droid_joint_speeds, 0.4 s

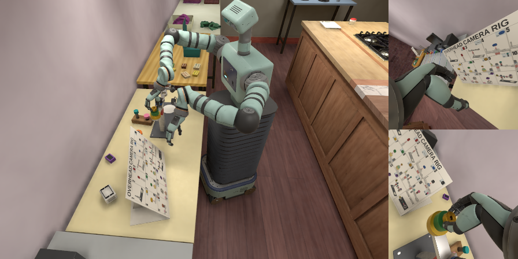R joints 106 36 -95 95 86 -70 100, 533 15 1041, 0 0 -100, 98 21 0, 22, tips 13 22 104, 18 57 105, 4 57 105. L joints 83 76 -71 119 102 -119 139, 476 298 1069, -6 5 -100, -77 -64 1, 59, tips 13 -3 105, 18 -75 105, 3 -75 106. Torso joints 289. Base. Camera 571 947 1762, -20 -68 -70, -96 29 -1

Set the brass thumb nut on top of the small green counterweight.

[0.15, -0.20, -0.13, -0.13, 0.27, -0.42, 0.77, 0.65, 0.000, -0.022, 0.003, 0.001, 0.019, 0.003, 0.000, 0.015, 0.003, 0.01, 0.00, 0.00, 0.00, 0.01, -0.01, 0.01, 0.26, 0.000, 0.000, 0.000, 0.000, 0.000, 0.000, 0.000, 0.000, 0.000, 0.000, 0.000, 0.000, -0.002]
